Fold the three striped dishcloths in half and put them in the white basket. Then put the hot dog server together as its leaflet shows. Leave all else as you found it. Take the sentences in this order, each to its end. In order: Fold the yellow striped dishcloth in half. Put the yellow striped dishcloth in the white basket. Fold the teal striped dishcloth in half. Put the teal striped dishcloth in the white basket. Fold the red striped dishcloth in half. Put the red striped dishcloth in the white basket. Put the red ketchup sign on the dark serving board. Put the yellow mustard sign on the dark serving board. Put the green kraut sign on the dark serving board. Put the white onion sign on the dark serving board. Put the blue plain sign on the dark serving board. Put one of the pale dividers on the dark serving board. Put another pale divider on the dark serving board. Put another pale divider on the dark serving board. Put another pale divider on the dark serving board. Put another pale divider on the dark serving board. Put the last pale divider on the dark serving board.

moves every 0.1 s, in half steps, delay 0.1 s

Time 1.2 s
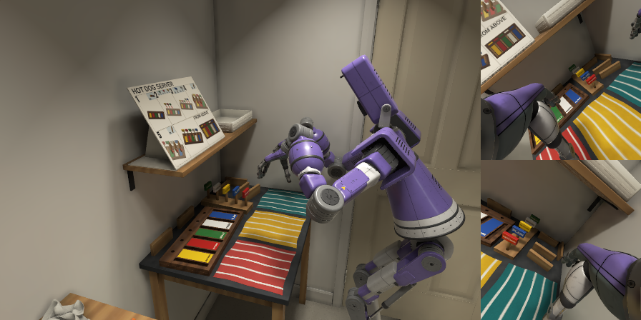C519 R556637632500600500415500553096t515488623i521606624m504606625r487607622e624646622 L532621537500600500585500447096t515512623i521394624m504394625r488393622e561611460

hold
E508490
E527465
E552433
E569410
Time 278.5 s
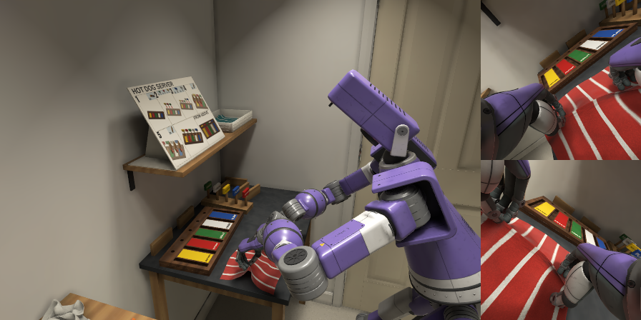C519 R521692515500600501409499541037t514520625i521571625m504572626r487570622e602647554 L504681479501600500593499462000t518449619i521435624m504442623r487439622e531620395

Rt501501500i500495500r500495500
R503508501i500495500m500501500r500495500
Ri500494500r500495500
Ri500494500r500495500
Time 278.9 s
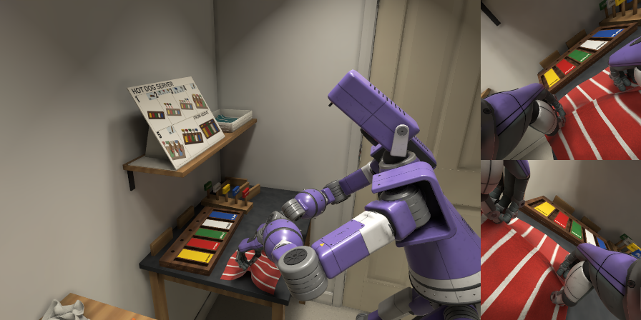C519 R521692516500600500409500541034t515521625i521568626m504573625r487564622e602647554 L504681479501600500593499462000t518449619i521435624m504442623r487439622e531620395

R504508498t500505499i500497499m500499500r500501500
Rt500510498i500494498m500497499r500501500
Rt501512498i500492498m500496499
hold
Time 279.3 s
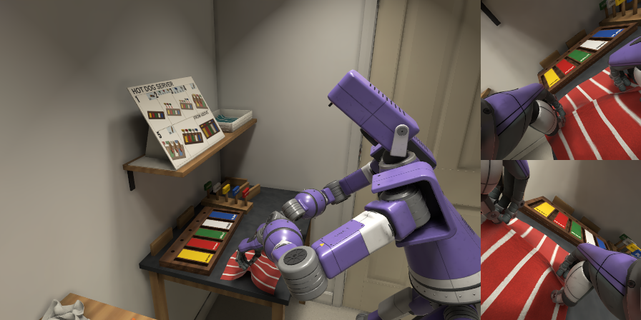C519 R521692516499600500409499541026t515528623i521567626m504571625r487563622e602647554 L504681479501600500593499462000t518449619i521435624m504442623r487439622e531620395

Rt500505499i500492498r500499500
R500500500500500500500t499496502i500499500m500499501r500497500
Rt499498502i500501500m500497501r500495500
Rt500500502m500496501r500494500
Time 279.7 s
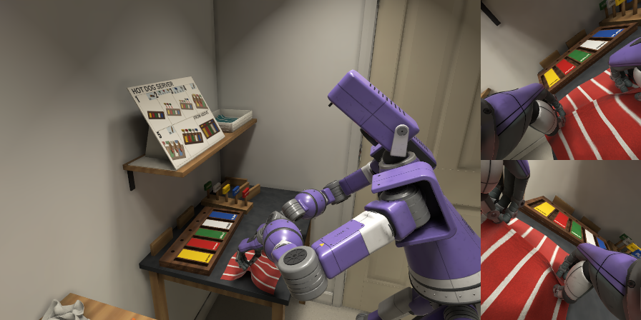C519 R521692515499600501409499541019t515531624i521562625m504568625r487561622e602647554 L504681479501600500593499462000t518449619i521435624m504442623r487439622e531620395

Rt500504500m500495500r500494500
Rt500505500m500494500r500494500
Rt500506499m500494499r500494500
Rt500505500m500494500r500494500
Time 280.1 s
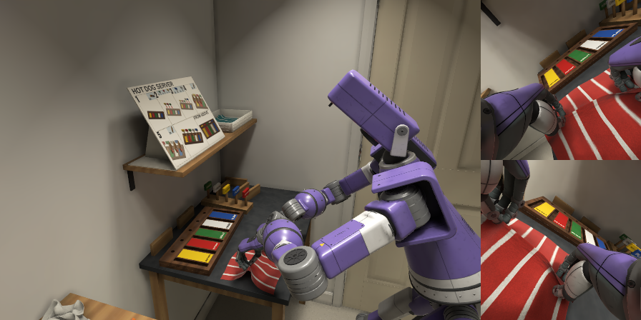C519 R521692515499600500409499541015t515533625i521564625m504562626r487553622e602647554 L504681479501600500593499462000t518449619i521435624m504442623r487439622e531620395

Rt500506500m500495500r500495500
Rm500495500
Rt500507499m500494499
Rt500508499m500494499
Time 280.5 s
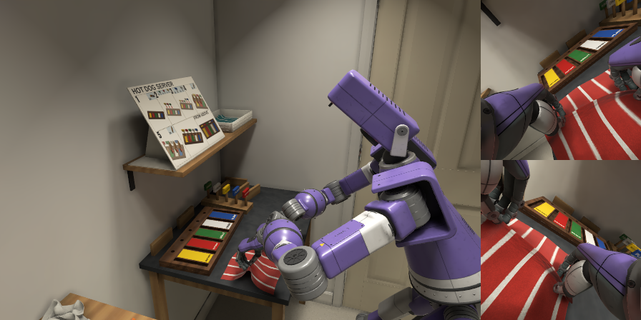C519 R521692515499600500409499541007t515538625i521564625m504556626r487548622e602647554 L504681479501600500593499462000t518449619i521435624m504442623r487439622e531620395

Rt500507499m500495500
Rm501495500
Rt500505499m501498499r500502500
Rt500506498i500497500m501497499r500505500
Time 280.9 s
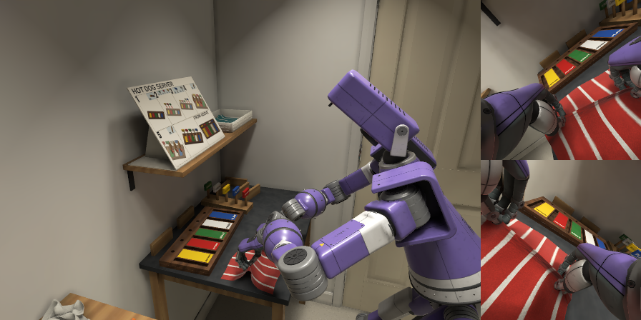C519 R520691516499600501409499541002t515542625i521564625m504553626r487547622e602647554 L504681479501600500593499462000t518449619i521435624m504442623r487439622e531620395

Rt500511496i500495499m500496498
Rt501512496i500495499
Rm500495498
hold
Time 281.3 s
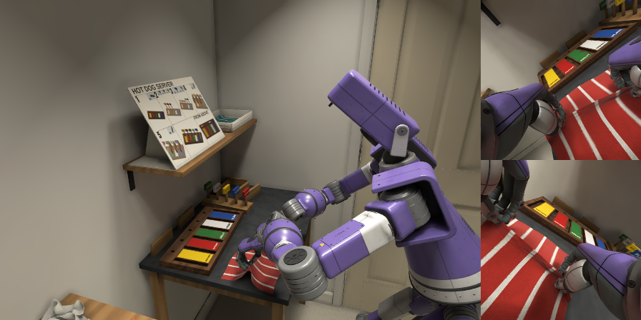C519 R520691516499600501409499541000t516544625i521562625m503553626r487552622e602647554 L504681479501600500593499462000t518449619i521435624m504442623r487439622e531620395

Ri499496499
hold
Rt501516493i499493497m501493496
Rt501520491i500491497m501492496
Rm501491496
hold
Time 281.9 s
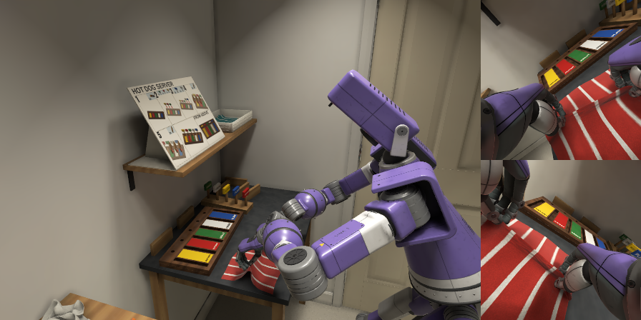C519 R520692516499600501409499541000t517545624i521561625m504553626r487552622e602647554 L504681480501600500593499462000t518449619i521435624m504442623r487439622e531620395

hold
R500504500
hold
hold
R500502500
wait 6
R500498500 L500498500
R500492500 L500496500
R499482503 L499492498
R499476503 L501490497
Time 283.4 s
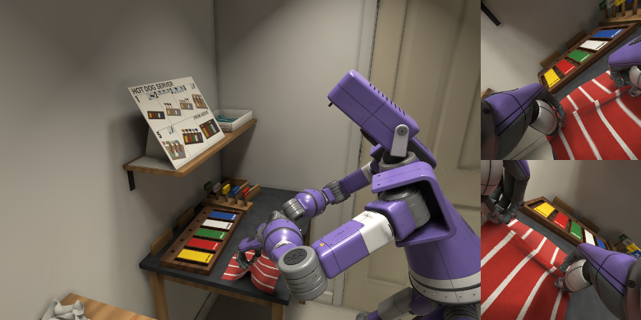C519 R520691515499600501409499541000t517545624i521561625m504553626r487552622e602647554 L504681480501600500593499462000t518449619i521435624m504442623r487439622e531620395

R499474503500498500500 L502488499
R499474503 L502488499
R498472501 L500488500
R498472501499500498500 L500488500
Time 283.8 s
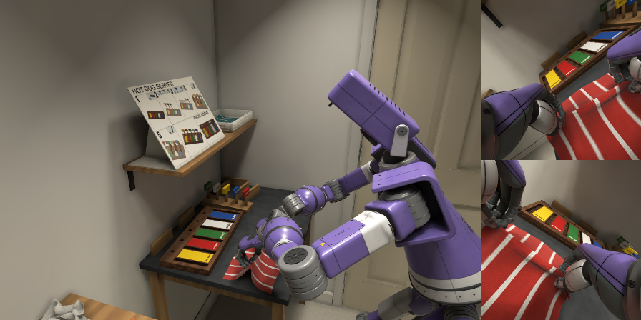C519 R520685516499600500409499540000t517545624i521561625m504553626r487552622e601646555 L504679479501600500593499462000t518449619i521435624m504442623r487439622e531619394

R496472502 L502488499
R498474501 L502490499
R498476501500498500500 L502490499
R498478501 L502492499501500502500
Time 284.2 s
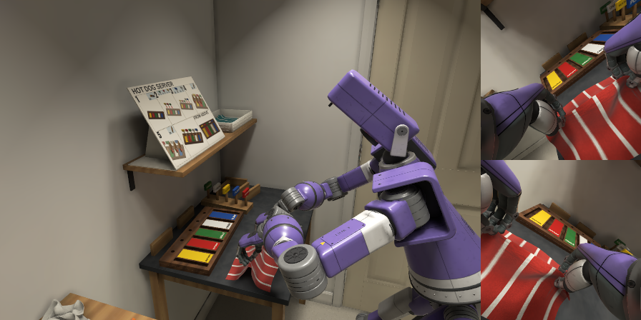C519 R520680516500600500409500540000t517546624i521561625m504553626r487552622e599644555 L505676479501600500593499462000t518449619i521435624m504442623r487439622e531618394

R499486503 L500494500
R498490501 L499496498
hold
R500498500
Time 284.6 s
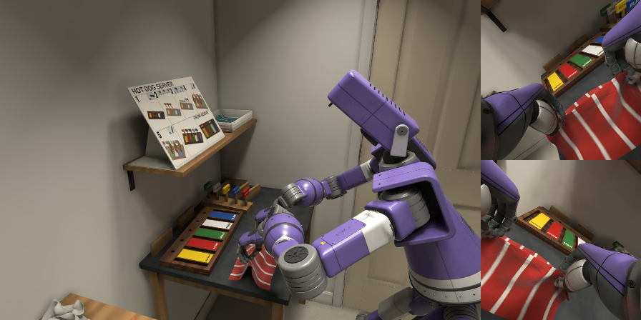C519 R519676516500600500408500540000t517546624i521561625m504553626r487552622e598643556 L505674479500600500592500462000t518449619i521435624m504442623r487439622e531618394

hold
hold
hold
R501486502e496490506 L500488500
R501470502501500502500e493484508 L501472502501500502500
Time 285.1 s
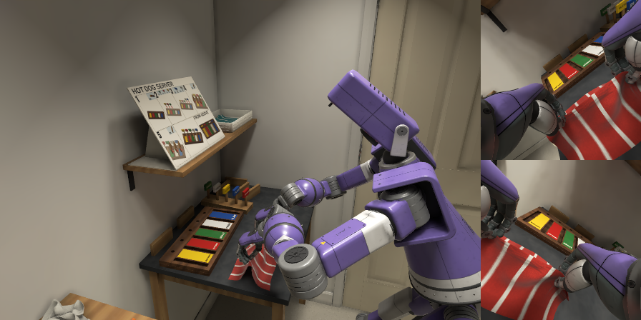C519 R520676516500600500408500540000t517546624i521561625m504553626r487552622e598643556 L505674479500600500593500462000t518449619i521435624m504442623r487439622e531618394

R499454503502500504500e488482508 L501456502
R499442503502500504500e486480508 L501444502500500504500
R497432503502500505500 L502438504501500506500
R498426505502500505500 L501430508502500505500
